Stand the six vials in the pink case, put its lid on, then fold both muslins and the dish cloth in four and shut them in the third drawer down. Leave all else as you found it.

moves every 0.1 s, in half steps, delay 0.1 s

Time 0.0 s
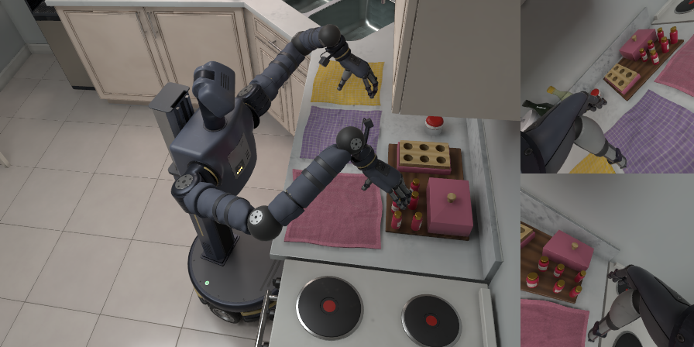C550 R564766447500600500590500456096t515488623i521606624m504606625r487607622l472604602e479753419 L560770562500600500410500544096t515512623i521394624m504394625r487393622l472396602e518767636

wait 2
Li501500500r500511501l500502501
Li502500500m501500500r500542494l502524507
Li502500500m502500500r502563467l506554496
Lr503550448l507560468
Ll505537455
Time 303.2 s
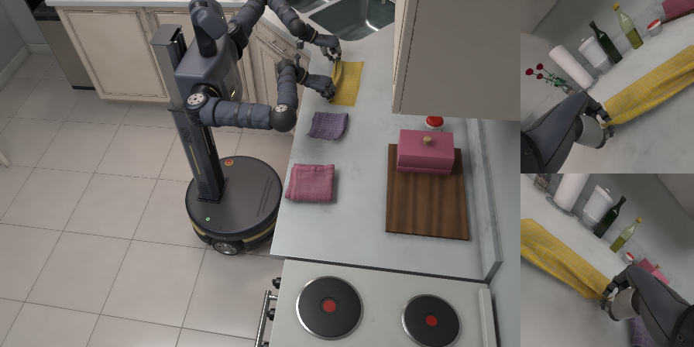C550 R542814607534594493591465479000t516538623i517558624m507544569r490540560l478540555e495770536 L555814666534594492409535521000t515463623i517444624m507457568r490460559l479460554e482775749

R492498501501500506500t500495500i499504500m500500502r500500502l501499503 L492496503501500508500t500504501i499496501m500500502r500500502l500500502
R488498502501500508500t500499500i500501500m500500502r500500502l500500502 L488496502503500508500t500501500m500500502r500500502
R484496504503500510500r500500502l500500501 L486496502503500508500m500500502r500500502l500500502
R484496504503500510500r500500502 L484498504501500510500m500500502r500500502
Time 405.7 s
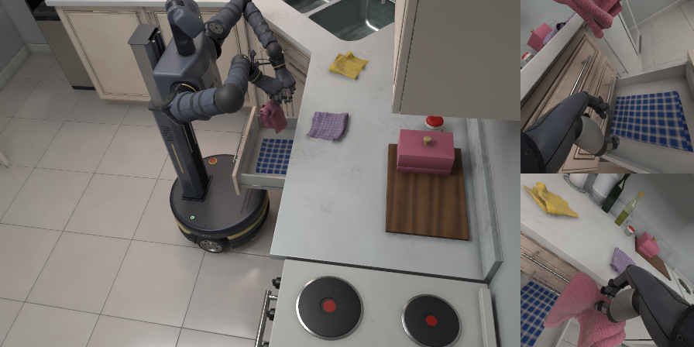C550 R489807600508600498597492478005t522531625i526552626m506548625r490543556l478542551e456737530 L495860665502600495462505592041t515481624i524425626m506425625r490460566l478461560e453786758

R498566525
R500566524
R500568526502500502500
R500568526
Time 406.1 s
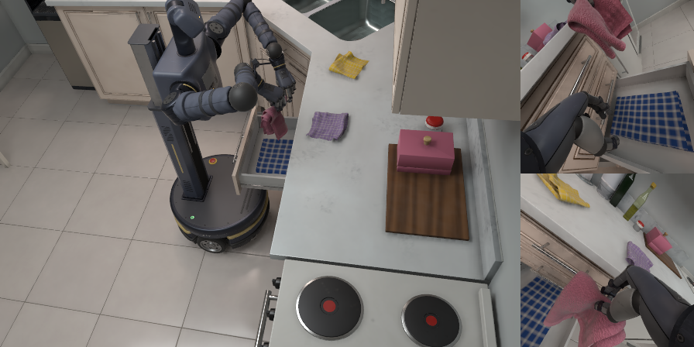C550 R489822606507600498597493478005t522531625i525552626m506548625r490543556l478542551e465744538 L495860665502600495462505592041t515481624i524425626m506425625r490460566l478461560e453786758

R498568525
R497568521
R494568515500500502500
R491568509
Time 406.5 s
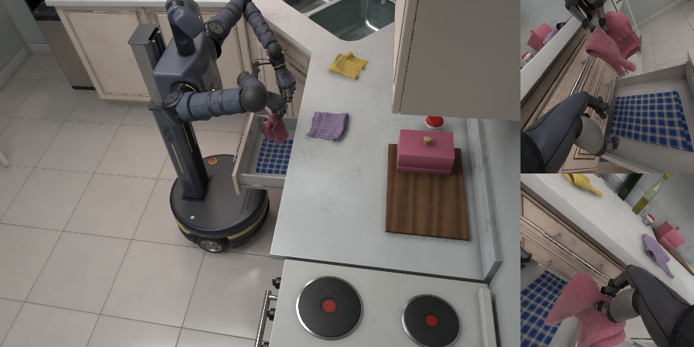C550 R488837611506600499597494478005t522531625i525552626m506548625r490543556l478542551e473755546 L495860665502600495462506592041t515481624i524425626m506425625r490460566l478461560e453786758

R491570505500500502500e518558515
R488570504e515576508
R488570504500498502500e510590499
R488570502e506580499
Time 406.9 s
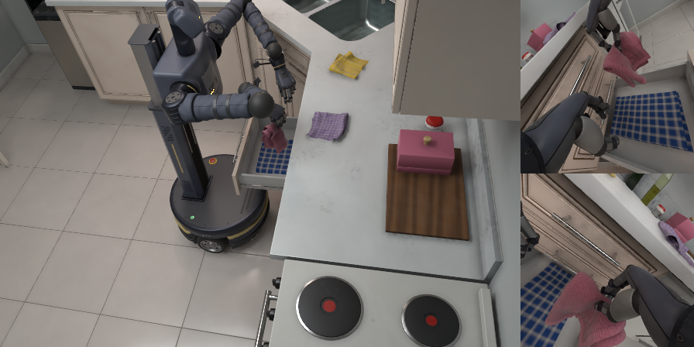C550 R486852613504600499597496478005t522530625i525552626m506548625r490543556l478542551e477768550 L495860665502600495462506592041t515481624i524425626m506425625r490460566l478461560e453787758

R488572502500500502500e503566508
R486572504502500502500e498574500
R486570504502500502500e493576497
R488570500500500502500e492566503
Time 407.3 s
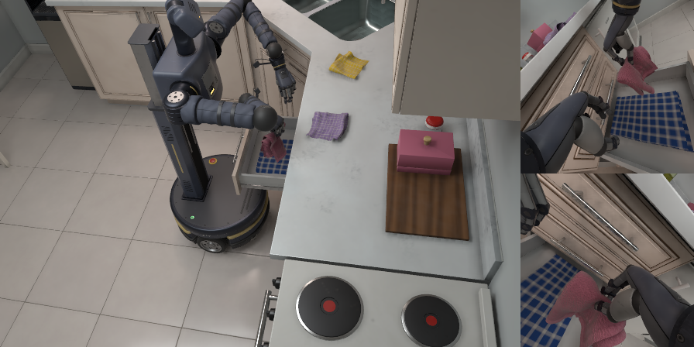C550 R484868614503600500598497478005t522530625i525552626m506548625r490543556l478542551e478785550 L495860665502600495462506592041t515481624i524425626m506425625r490460566l478461560e453786758

R490568501500500502500e493554507
R490562503e488558502
R490552503500500502500e485556494
R492538501e487540496
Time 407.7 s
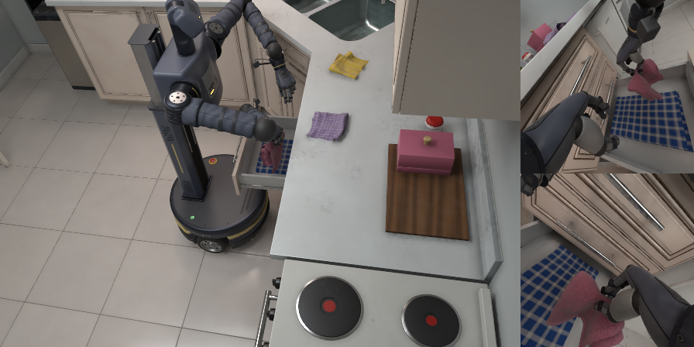C550 R481883614501600500598499478005t522530625i525552626m506548625r490543556l478542551e476798551 L495860665502600495462506592041t515481624i524425626m506425625r490460566l478461560e453786758

R496524501
R498512500
hold
hold
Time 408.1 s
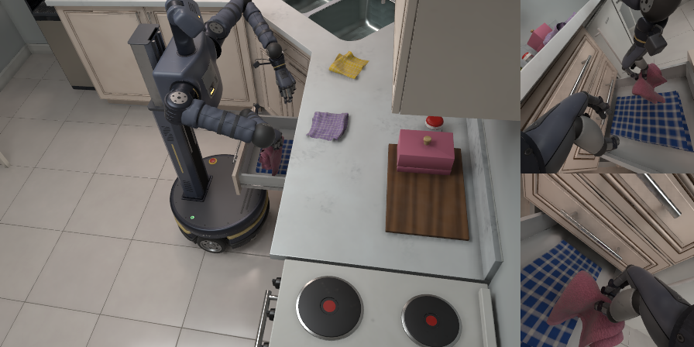C550 R480889614500600500598500478005t522530625i525552626m506548625r490543556l478542551e474804551 L495860665502600495462506592041t515481624i524425626m506425625r490460566l478461560e453786758

hold
hold
hold
R500498498
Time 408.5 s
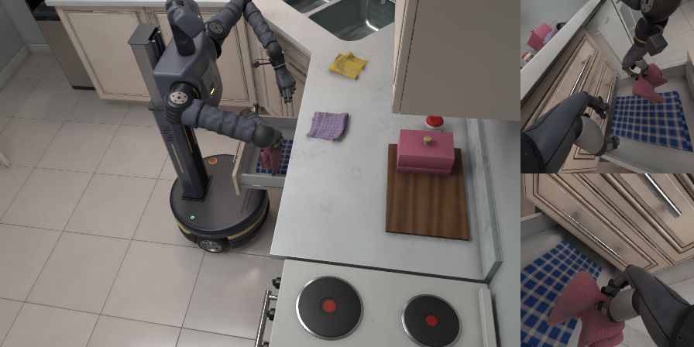C550 R480889615500600500598500478005t522530625i525552626m506548625r490543556l478542551e474804551 L495860665502600495462506592041t515481624i524425626m506425625r490460566l478461560e453786758

hold
hold
hold
hold
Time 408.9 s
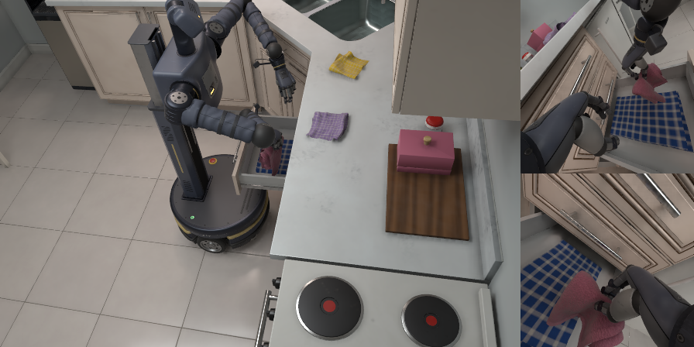C550 R480889614500600500598500478005t522530625i525552626m506548625r490543556l478542551e474804551 L495860665502600495462506592041t515481624i524425626m506425625r490460566l478461560e453786758

hold
hold
hold
hold
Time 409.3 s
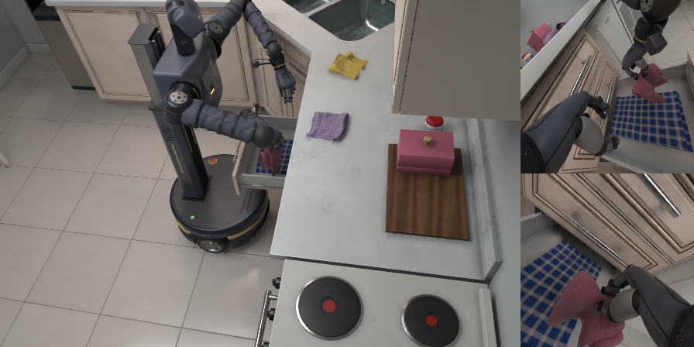C550 R480889614500600500598500478005t522530625i525552626m506548625r490543556l478542551e474804551 L495860665502600495462506592041t515481624i524425626m506425625r490460566l478461560e453786758

hold
hold
hold
R498506500
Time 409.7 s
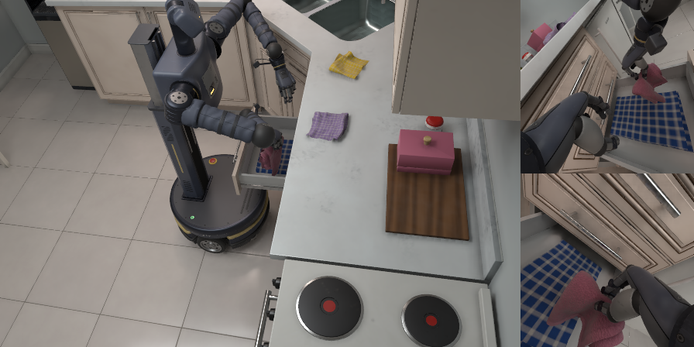C550 R480889614500600500598500478005t522530625i525552626m506548625r490543556l478542551e474804551 L495860665502600495462506592041t515481624i524425626m506425625r490460566l478461560e453786758

R496514503500498500500
R492522503
R492528503500496500500
R492530503
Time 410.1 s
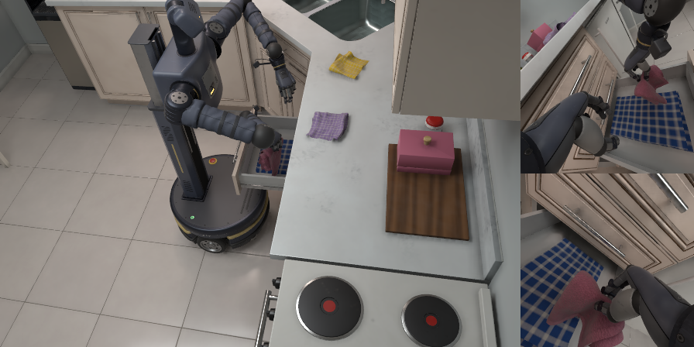C550 R479892615500600500598500479005t522530625i525552626m506548625r490543556l478542551e473806552 L495860665502600495462506592041t515481624i524425626m506425625r490460566l478461560e453786758

R494530503
R498530500500498500500e487530494
R502528500502496502500e480536485
R506528497e484528488
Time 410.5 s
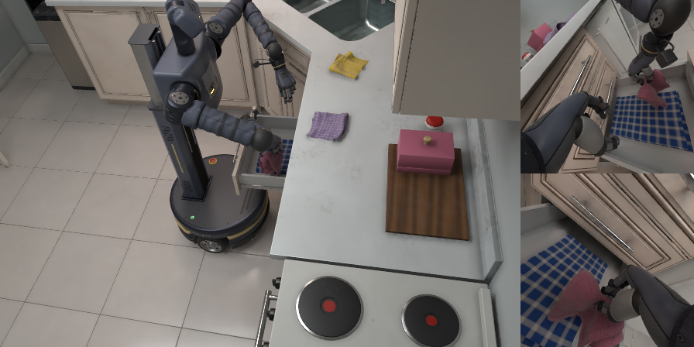C550 R478899615500600500598500481005t522530625i525552626m506548625r490543556l478542551e472811552 L495860665502600495462506592041t515481624i524425626m506425625r490460566l478461560e453786758

R512528496500498500500e492516497
R516528498
R516528498500498500500
R518526495
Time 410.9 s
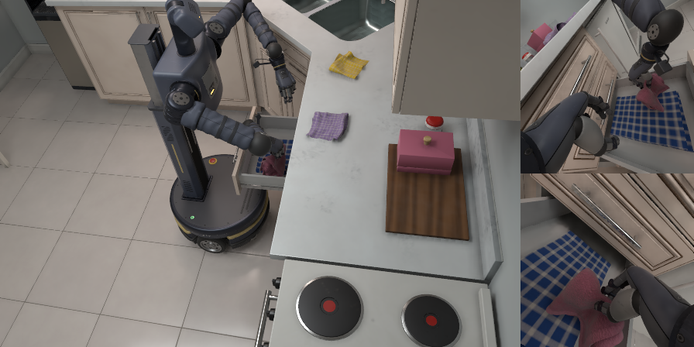C550 R481905615500600500598500482004t522530625i525552626m506548625r490543556l478542551e469815551 L495860665502600495462506592041t515481624i524425626m506425625r490460566l478461560e453786758

R519526495500498500500
R519524495
R521524495500498502500e491514493
R523522495e486518490
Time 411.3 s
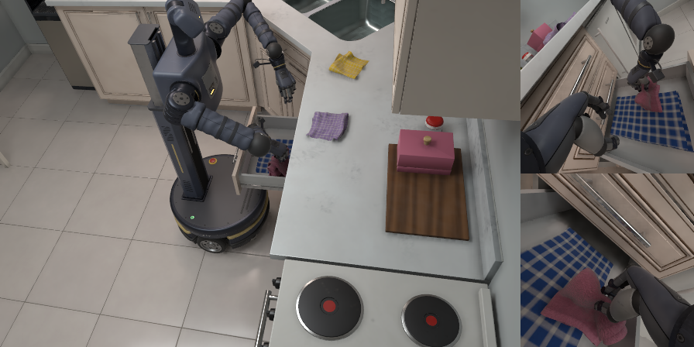C550 R485911614499600500599501483004t522530625i525552626m506548625r490543556l478542551e469817552 L495860665502600495462506592041t515481624i524425626m506425625r490460566l478461560e453786758

R523522495502498502500
R521522495502498502500
R521524495500500502500
R523522495501500504500
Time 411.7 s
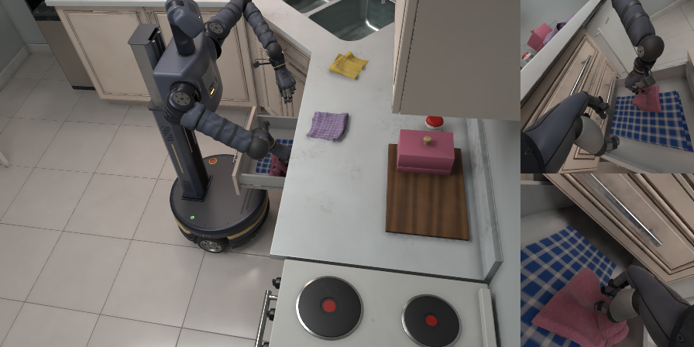C550 R490916613498600501599502485004t522530625i525552626m506548625r490543556l478542551e467820550 L495860665502600495462506592041t515481624i524425626m506425625r490460566l478461560e453786758

R523522495
R525520494500498502500
R523520495
R523520495500500502500
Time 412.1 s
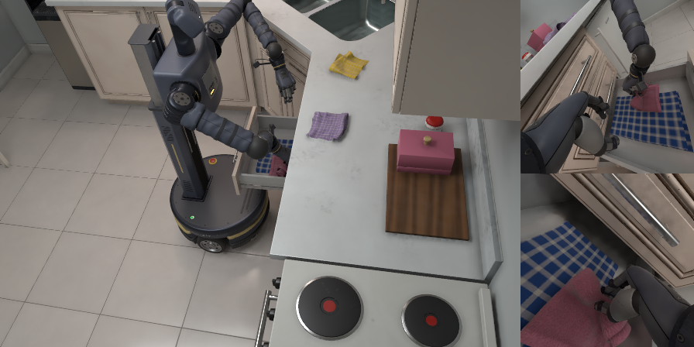C550 R495921611496600501599505485004t522530625i525552626m506547625r490543556l478542551e466821552 L495860665502600495462506592041t515481624i524425626m506425625r490460566l478461560e453786758

R523522495501500504500
R521518495t499546476
R518514495e490514499
R514510496e487518496
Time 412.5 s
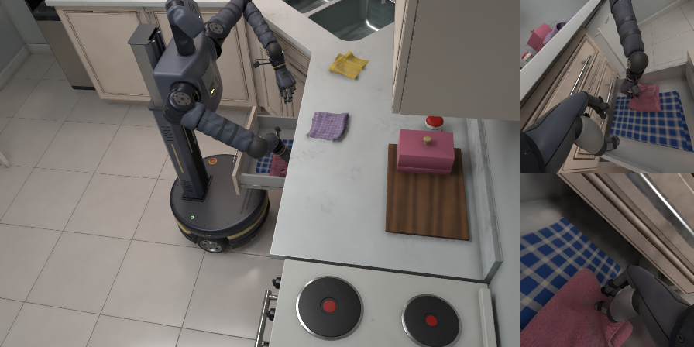C550 R500925610494600501599506485004t522530625i525552626m506547625r490543556l478542551e466822554 L495860665502600495462506592041t515481624i524425626m506425625r490460566l478461560e453786758

R510508497500500502500e489514496
hold
R502502498
hold
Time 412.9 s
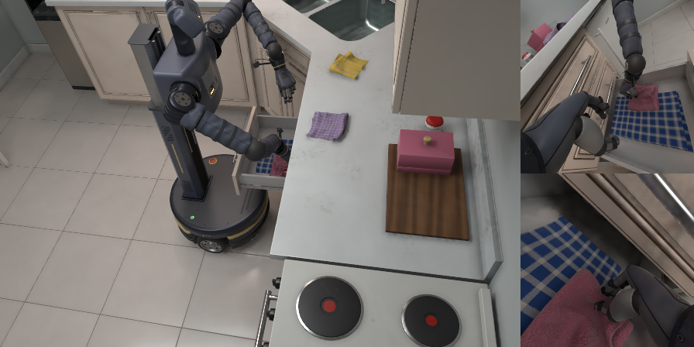C550 R502926610493600501599507485004t522530625i525551626m506547625r490543556l478542551e464825553 L495860665502600495462506592041t515481624i524425626m506425625r490460566l478461560e453786758

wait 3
Rt498542480i492480490m498486490
R502502500500500498500t495522491i497497497m500503497r500499502l501498502
R504502499t493497498i499516500m500522500r500498505l501498506
R504500499499500496500t493487499i499521500m500527501r500498509l501498508
R506498497499500494500t493483500i499522498m499524501
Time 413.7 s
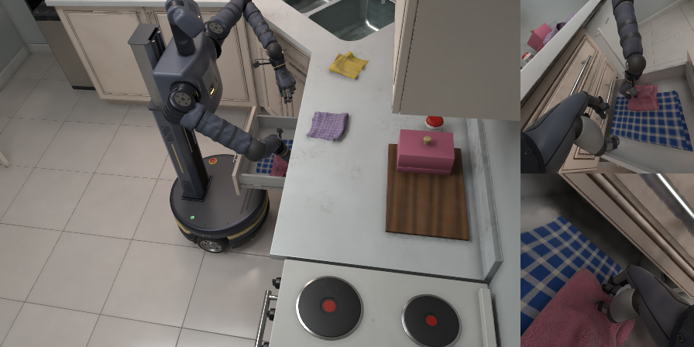C550 R502927610494600501599507485010t521532624i525558626m507556624r490541558l479540553e464825553 L495860665502600495462506592041t515481624i524425626m506425625r490460566l478461560e453786758

R504500497499500494500t495485500i499515498m500513500
R504500499499500494500t497490500i499505500m500503500r500500502l500500501e507494509
R504500499499500492500i500499501m500498500e517484518
R506498499499500490500e520478523
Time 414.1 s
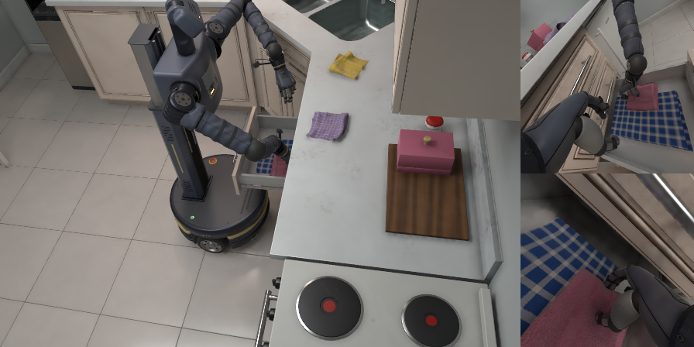C550 R503926609498600501599502485050t514514624i524579625m506579625r490540566l479539559e464825554 L495860665502600495462506592041t515481624i524425626m506425625r490460566l478461560e453786758

R506498499499500490500t501510500i500498500m500498500r500500499e520478527
R504498499499500492500t503523497i499494498m500494498r500500497l500500498e520478529
R504496499499500492500t504532494i499489498m500489497l501500497e516480528
R506494499499500492500i499489498m500490497r500500497e511484523
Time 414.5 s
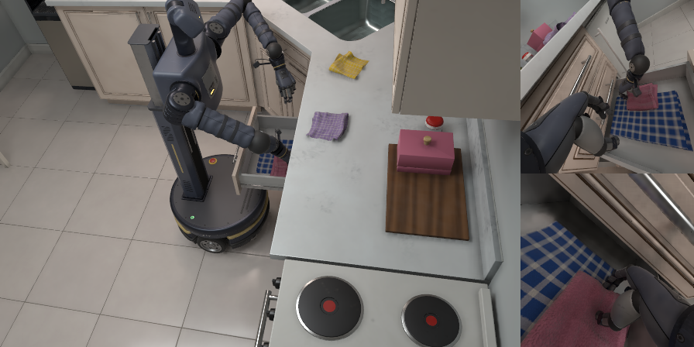C550 R504926609505600500599495485039t514521624i523575625m506575625r490540565l478539559e469820559 L495860665502600495462506592041t515481624i524425626m506425625r490460566l478461560e453787758

R504496497497500494500t501508498i500494499m500494499r500500497l501501497e508488515
R502494498499500496500t499498502i500498501m500498501r500500497e508490511
R502490498499500496500t499495503i500500501m500500502r500500497l500500498e507488509
R502488500499500494500t499495502r500501497l500500498e507488509
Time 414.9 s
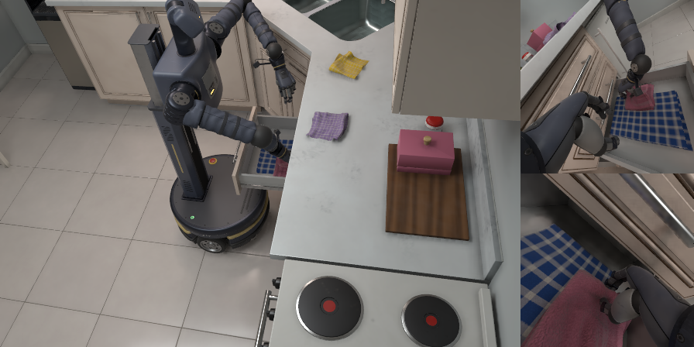C550 R505925609509600499598491485013t517539621i523566624m506566623r490540561l479540555e471817563 L495860665502600495462506592041t515481624i524425626m506425625r490460566l478461560e453786758

R498486502t499497501m500499500l500501498e507488507
R498480500499500496500t499498501i501499500m500499500e508484503
R498478498497500496500t500498501i501500500r500501501l500500501e508482501
R494478501t500498501r500500502
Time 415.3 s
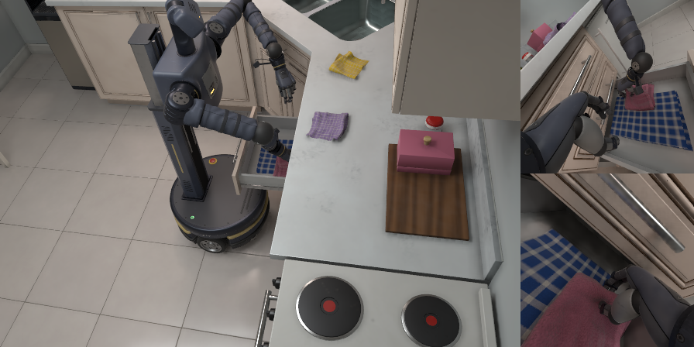C550 R506922609513599498598487485018t516534623i523566625m506566624r490541558l478541553e472814564 L495860665502600495462506592041t515481624i524425626m506425625r490460566l478461560e453786758

R492474501r500500503l501499502
R486466500t500499500l501499502e505482479
R482456499r500500502l501500502e504482469
R480452499t500499500r500500502l500500502e503480467
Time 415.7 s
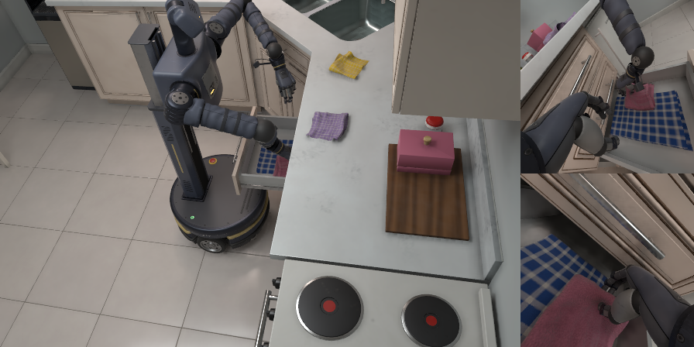C550 R504916609514599498598486485020t515532624i524567625m506566624r490541561l479540555e474810562 L495860665502600495462506592041t515481624i524425626m506425625r490460566l478461560e453786758

R480452499500500502500t500492501i500503501m500504501r500500502e501482465
R480452499t500486501i500510501m500510501r500500502l500500502e496488460
R477454497503500504500r500500502e494490458
R477454495503500504500r500500502l500500502e492492459
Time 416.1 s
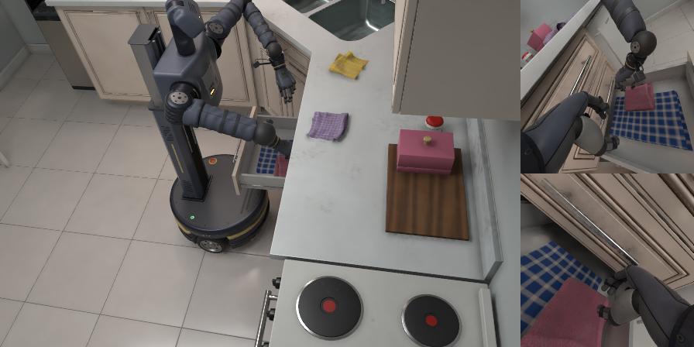C550 R499905609513599498598487485031t515525625i524570626m506570625r490541564l479540558e474807554 L495860665502600495462506592041t515481624i524425626m506425625r490460566l478461560e453786758

R477454497501500504500e490494461
R477454497501500504500r500499501e489496463
R477456495501500504500e494488471
R479460495501500504500e499482482
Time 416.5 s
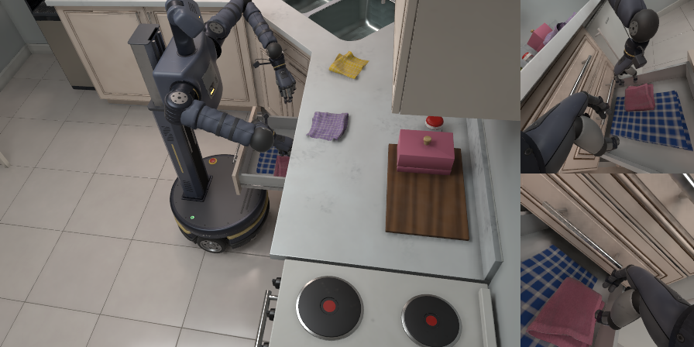C550 R494895608510599499598490485044t515518625i524576626m506576625r490541566l478540559e472805546 L495860665502600495462506592041t515481624i524425626m506425625r490460566l478461560e453786758

R484466498501500504500
R490476499
R492484499500500502500
hold
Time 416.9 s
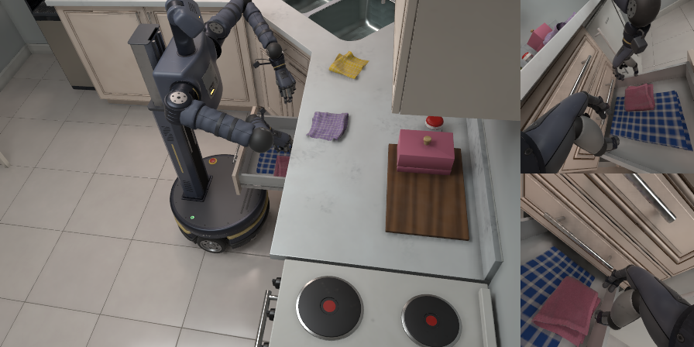C550 R490888608508600499598492485044t515517625i524576626m506576625r490540566l478540559e472801543 L495860665502600495462506592041t515481624i524425626m506425625r490460566l478461560e453786758

hold
R500500500
hold
L500496500t500503500i500497500m500497500
L502484502500504500500
